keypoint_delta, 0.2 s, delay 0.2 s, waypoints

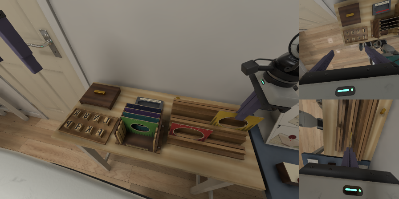R 311 363 238, 0 100 2, 22 -2 98, 1. L -353 184 285, 0 100 0, 96 0 -29, 128. Base. Camera 520, 0 76 65, 100 0 0

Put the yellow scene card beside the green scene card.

R499483500501500504499500496 L500499500 B500500500
